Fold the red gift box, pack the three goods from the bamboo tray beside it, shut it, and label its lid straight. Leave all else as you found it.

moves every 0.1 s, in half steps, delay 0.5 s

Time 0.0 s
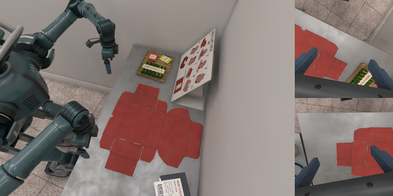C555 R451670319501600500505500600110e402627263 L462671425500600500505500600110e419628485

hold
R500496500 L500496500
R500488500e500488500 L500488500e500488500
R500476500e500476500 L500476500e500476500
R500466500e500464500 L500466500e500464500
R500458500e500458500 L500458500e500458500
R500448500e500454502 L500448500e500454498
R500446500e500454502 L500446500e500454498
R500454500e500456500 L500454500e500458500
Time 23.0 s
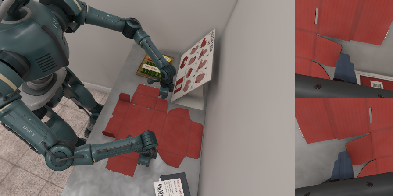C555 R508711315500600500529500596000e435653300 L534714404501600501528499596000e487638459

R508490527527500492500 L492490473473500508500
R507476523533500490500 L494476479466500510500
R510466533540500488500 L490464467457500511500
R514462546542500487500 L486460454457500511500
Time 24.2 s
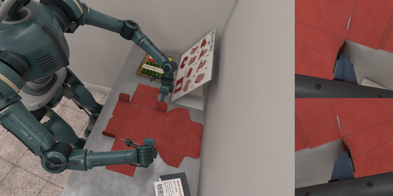C555 R513710329512590541526457587000e430658300 L530713390488590459526543586000e484645464

R496458493494500502500 L500458508505500496500
R492416486492500502500e502476464 L499416519508500498500
R481402472490500503500e496472451 L498402536510500497500
R466414456490500503500e485478444 L495416554510500497500
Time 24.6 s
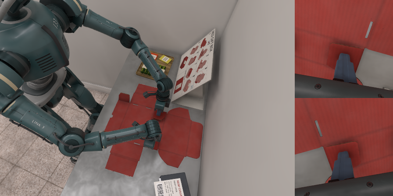C555 R516718341504599515528484595000e440656313 L526721378495599485528516595000e486643446

R450450436491500505500 L490452580510500497500
R435484423493500504500 L487484602508500500500e496480591
R424506414493500504500 L484506613508500500500
R423512417494500502500 L483512611506500500500
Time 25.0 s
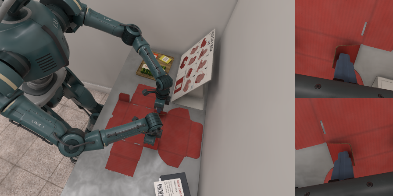C555 R515707339504599510528490595000e441653312 L526710381498600491529510595000e488639446

R423520418496500501500 L480522608504500501500
R423528423497500503500 L480528606504500499500
R424534427 L476536601
R428542434 L477544597e462498570
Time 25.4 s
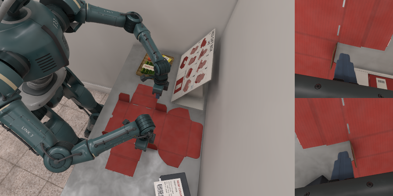C555 R503699325502600503528497596000e434652299 L524701398500600497529503596000e489632462

R443562448 L481564575e471508544
R461578466 L488578550e482520518
R480572483 L494570523
R494548493 L500548508
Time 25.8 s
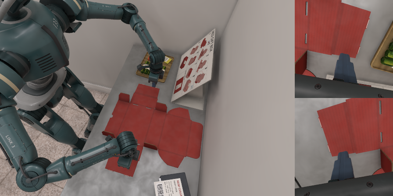C555 R487703309500600500528500596000e418653285 L519706421501600500529500596000e483632481

R500522500 L500524500
hold
hold
hold
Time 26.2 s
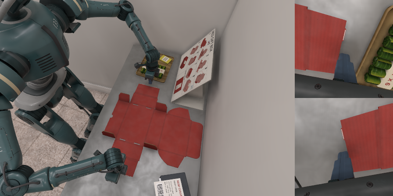C555 R477717299500600500528500596000e405655280 L516719435500600500529500596000e477634491

R503502510 L497504490
R505500517 L495502483
R505500517 L494502481
L497500490
R505492509 L497492490498500501500
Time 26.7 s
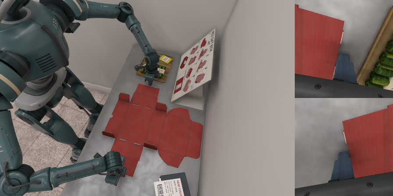C555 R476721299500600500528500596000e404656281 L516723435501600500529500596000e477636490

R505480511 L497482489
R508466519e507486494 L495466483
R507456525 L493456477
R509456531 L491454469
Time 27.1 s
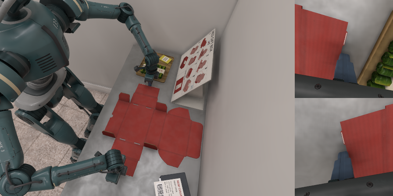C555 R477721300500600499529501596000e405657281 L515723434501600501529499596000e477636490

R510462533 L490460466
R511468536 L489468464
R511478530 L491478469
R502490501 L499490496
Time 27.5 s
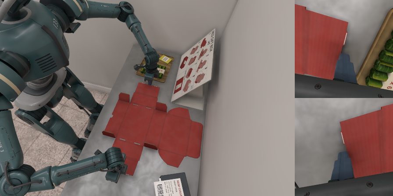C555 R477716301499600498529502596000e405656280 L515718433501600502528498596000e477635490

R493504471 L508504527
R488528460 L512526540
R488546468 L512544532
R493558483 L507558517
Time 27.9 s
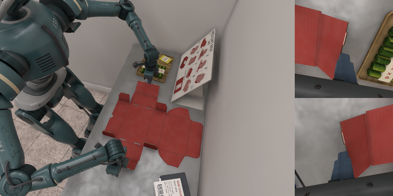C555 R478708305499600498529502596000e408654280 L514710429501600502528498596000e478632490

R499558496502500499500 L502558501496500501500e502518487
R503538511515500495500 L496538487485500505500
R507510523529500491500 L493508477471500509500
R509480529540500486500 L490480472460500512500
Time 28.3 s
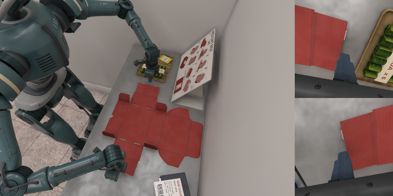C555 R477711300500600500528500596000e405653279 L515713434500600500529499596000e477632492

R511462538544500485500 L487462464456500513500
R516448554540500488500 L485448448459502510500
R519444565529500491500 L481442437471502509500
R520444567510500497500 L478442433490502503500
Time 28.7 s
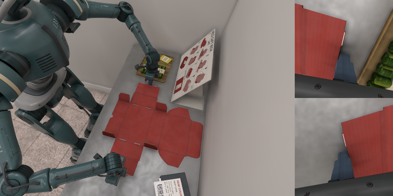C555 R477720300502600507528493596000e403656280 L515722433498600493529507596000e476636491

R518440553490500503500 L482440445510500497500
R518442553479500506500 L482442447523500493500
R517448556473500508500 L482448445529500493500
R518456561469500509500 L480458441531500491500e548480436
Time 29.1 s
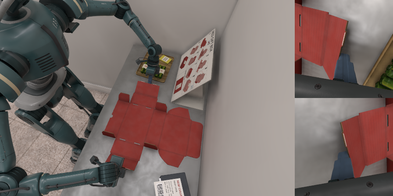C555 R479711307510594533526465590000e399655278 L513714427491594466527535590000e472635497

R519464563469500509500 L480466439531500491500
R520472567471500509500 L478474433529500491500
R519472565473500508500e579484547 L479474435527500492500
R514446542483500505500e563456517 L486446460517500495500
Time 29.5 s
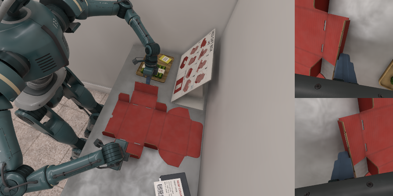C555 R482700318508596526527473592000e405655280 L510702416493596474527527592000e476632494

R507420517492496500500e544428485 L494418485508504498500
R496430516496476495500e525426472 L486428488500524494500
R486460531497456490540e511452482 L474462474499546490540
R478490532498444492540e499484490 L474494462495558489540
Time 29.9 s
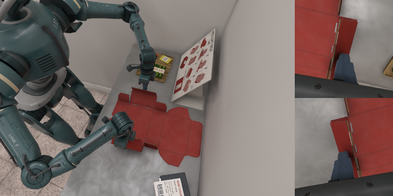C555 R486693331501600505528494596000e420654287 L506695403499600494528506596000e485629479

R474508524499440496540e493496492 L479514452491560490540
R468524518500438500540 L483532444488562493540
R462532511499438502540 L488542439488562495540
R459536508499438502540 L491544436486562496540
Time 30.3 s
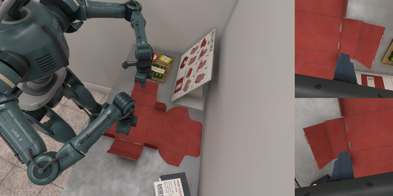C555 R486680337503600498517501598000e431642287 L503682398503600499539499592000e489623472

R461536508499438504540 L489546436486562496540
R461536510499438504540 L490546438486562496540e499524469
R459538510499436504540 L490546438484562496540e500520465
R459538508499438504540 L490544438484562496538
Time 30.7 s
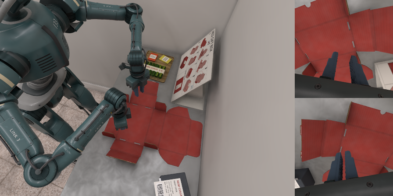C555 R480682342506600499474502597012e430640285 L499685387507599490575501567031e490625468

R460536506499438504532 L488544439486562494500
R461534508499438504500 L488542439486560494500
R463534509499442502500 L489540443486556496500
R476522505501464502500 L494526464491536497500
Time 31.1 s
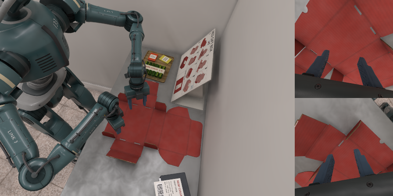C555 R472690343504600500434502575048e426641283 L497695374502598478596504527067e490631461

L498510486495514497500
R500500500500498500500 L500500500
L501500502500500500500
hold
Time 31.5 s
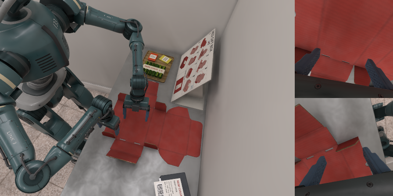C555 R463698345501600500408501539084e423643282 L494705361493595469598501483100e489636452

hold
R500518500 L499538498500498500500
R499536498500498500500 L499572498500496500500
R499544496 L500576500
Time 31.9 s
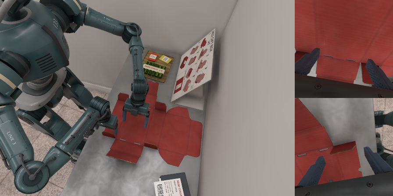C555 R461700345500600500404500528084e422643281 L494707358491594467596499472100e488639448

R501544496500498500500 L502556501500498500500e489520491
R501544498500498500500 L500542500
R501542498 L500534500
R511526495 L500530500
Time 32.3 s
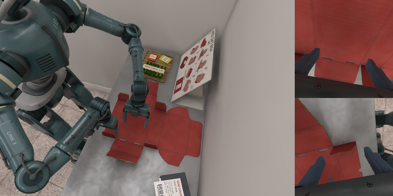C555 R461702345500600500404500528084e422644281 L494712358491594467596500472100e488640448

R521510492
R527494492
R523486493
R527480492
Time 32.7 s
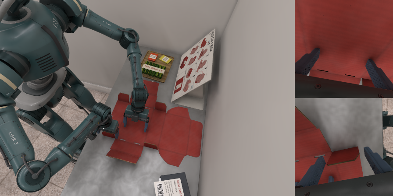C555 R461711345500600500404500526084e420647282 L494721358491594467596500473100e485645445

R534476490
R540474488
R544474487
R548474486
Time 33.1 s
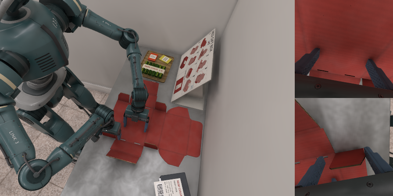C555 R464713344500600500404500526086e421648283 L494721358491594467596500473100e485645445

R552478485
R554486484 L495530504
R554494484
R553500482
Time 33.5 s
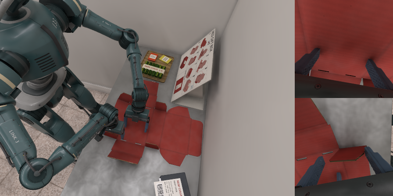C555 R469708343498600500403498526087e423646284 L495721358491594467597500474100e485645445

R551508483e520490511
R549514483
R542516487 L495524504502502499460
R527514492 L491490505502502499460
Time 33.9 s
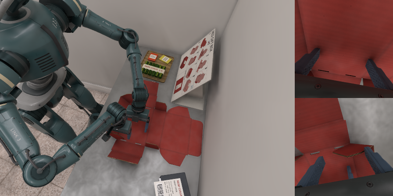C555 R477702341498600501403498526086e427643285 L495721358491594466597500474100e485645445

L487448506502502499460
L488408502499500498460
L484400503499500498460e521448521
L462426511500500500466
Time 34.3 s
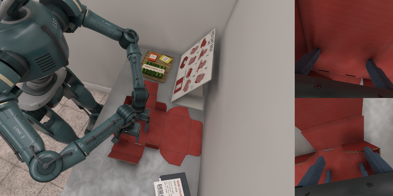C555 R487703338499600500404499526085e432641288 L495721358491594466597500474100e485645445

L437454519
L421488523
L427518520
L453550512
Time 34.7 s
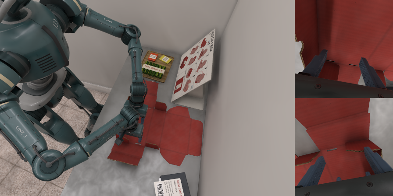C555 R489703338499600500404499526085e433641289 L492709358492594467597499474065e487641448

L485566505
L498550501
L500520500
hold
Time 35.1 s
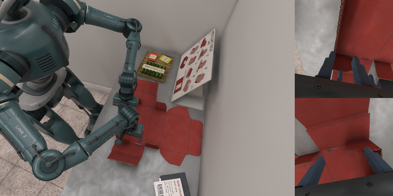C555 R489703338499600500403499526085e433641289 L479701362492594467597499474036e489636453

L500502500500500500464
L500500500
hold
hold
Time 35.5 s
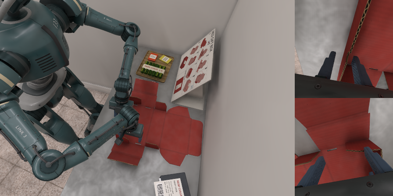C555 R489703338499600500403499526085e433641289 L475711363491594467597500474036e486642454

hold
hold
hold
hold
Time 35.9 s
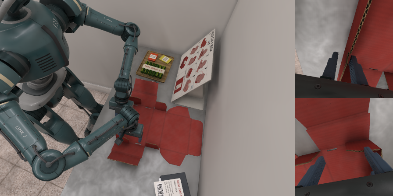C555 R489703338499600500404499526085e433641289 L475711363491594467596500474021e486642454

hold
hold
hold
hold
